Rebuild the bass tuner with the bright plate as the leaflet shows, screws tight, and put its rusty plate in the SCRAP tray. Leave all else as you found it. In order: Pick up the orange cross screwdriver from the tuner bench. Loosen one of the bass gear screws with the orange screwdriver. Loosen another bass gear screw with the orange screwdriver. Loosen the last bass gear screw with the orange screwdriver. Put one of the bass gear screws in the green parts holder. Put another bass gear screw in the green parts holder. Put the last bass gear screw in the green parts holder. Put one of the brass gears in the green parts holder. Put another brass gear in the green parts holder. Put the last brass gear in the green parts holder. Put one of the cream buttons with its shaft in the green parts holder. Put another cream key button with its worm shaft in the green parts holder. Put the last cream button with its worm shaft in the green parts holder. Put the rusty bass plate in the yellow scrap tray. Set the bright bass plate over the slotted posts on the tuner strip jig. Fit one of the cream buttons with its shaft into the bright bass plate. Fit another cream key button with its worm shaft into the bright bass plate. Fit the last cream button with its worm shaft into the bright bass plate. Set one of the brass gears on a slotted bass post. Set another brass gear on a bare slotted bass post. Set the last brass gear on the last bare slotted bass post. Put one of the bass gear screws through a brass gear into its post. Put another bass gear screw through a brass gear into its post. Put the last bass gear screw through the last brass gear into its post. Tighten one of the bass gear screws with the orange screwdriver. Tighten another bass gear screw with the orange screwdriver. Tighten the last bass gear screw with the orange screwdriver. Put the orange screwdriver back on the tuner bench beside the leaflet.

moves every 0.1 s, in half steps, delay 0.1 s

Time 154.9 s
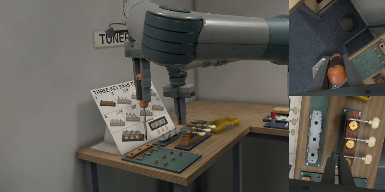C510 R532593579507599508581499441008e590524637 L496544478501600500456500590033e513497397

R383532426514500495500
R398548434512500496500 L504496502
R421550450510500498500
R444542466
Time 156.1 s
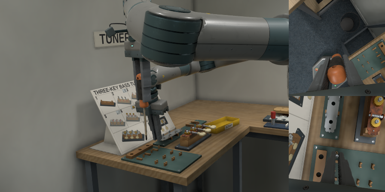C510 R507603563512598517581500441008e566527604 L496543478501600500456500590033e513496397

R506540501
R503528500
hold
R502504499
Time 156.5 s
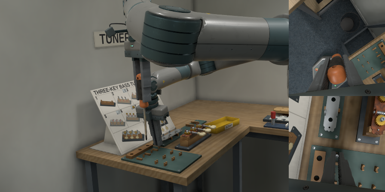C510 R507609563512598517581500442008e566530603 L496543478501600500456500590033e513496397

R500500497
R500500497498500501500
R500500497490500507500
R502500499480500514500
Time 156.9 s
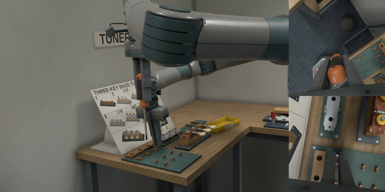C510 R507609563512598517581500442008e566530603 L497543478501600500456500590033e513496397

R504502502472500519500
R506502505470500521500
hold
R506504505489500508500
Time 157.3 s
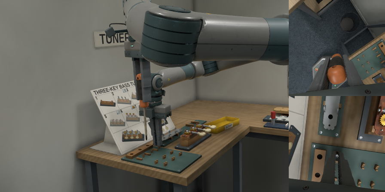C510 R507609563502600503581500442008e572532612 L497543478501600500456500590033e513496397

hold
hold
hold
hold
